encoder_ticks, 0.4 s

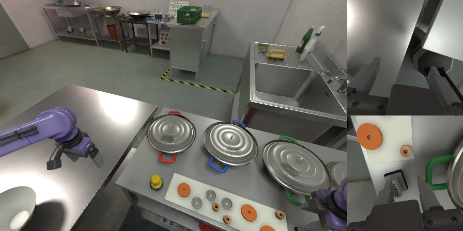R joints 119 140 59 140 -70 -122 -25, 232 -453 99, 1 1 -100, 95 -32 1, 46. L joints 126 73 51 120 -54 -98 58, 429 309 170, 0 0 -100, -26 -97 0, 94. Torso joints 762. Base. Camera 132 -3 681, 72 -3 -70, -4 -100 0
3399,3643,2718,3643,1252,656,1768,46,3480,2874,2631,3415,1438,937,2711,94,762,0,0,2048

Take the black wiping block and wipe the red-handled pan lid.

3263,3719,2770,3632,1176,806,1515,43,3478,2873,2630,3414,1435,939,2710,94,763,0,0,2048
